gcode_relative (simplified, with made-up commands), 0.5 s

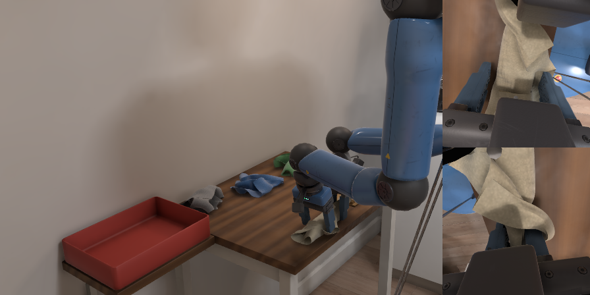R 389 -52 16, 0 0 -100, 100 8 0, 25. L 386 52 29, 2 -31 -95, -100 -4 -1, 68. Base. Camera -336 1121 702, 67 -66 -33, -71 -70 -5

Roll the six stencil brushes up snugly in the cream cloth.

T1 G91 G1 X0.0 Y0.0 Z0.0 A0.0 B0.0 C0.0 S23.5
T2 G91 G1 X0.0 Y-0.4 Z-7.1 A0.0 B0.0 C0.0 S65.1
